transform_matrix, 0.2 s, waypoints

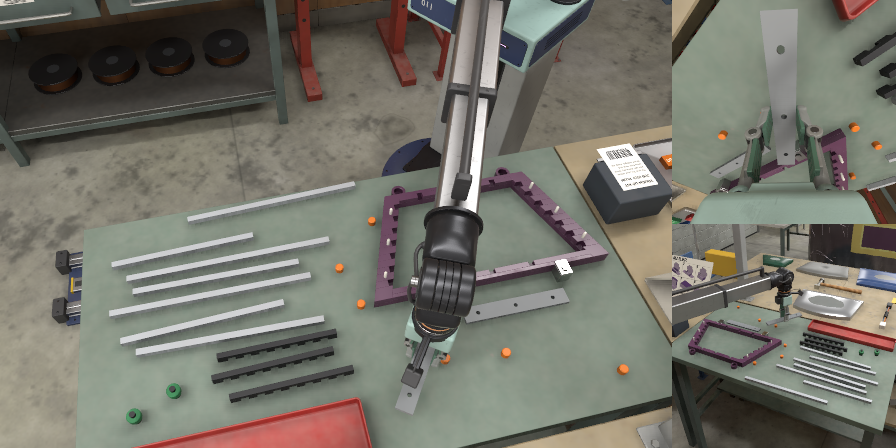R 813 478 74, 0 0 -100, 37 -93 0, 29. Base. Camera 1166 628 965, -40 -40 -82, -70 71 -1
matrix: 0.929 0.369 -0.001 0.813 0.369 -0.929 0.000 0.478 -0.001 0.000 -1.000 0.074; gripper: 0.029
base: 0.000 0.000 0.000

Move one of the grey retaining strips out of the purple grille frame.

matrix: 0.930 0.369 0.005 0.830 0.369 -0.930 0.001 0.482 0.005 0.001 -1.000 0.032; gripper: 0.000
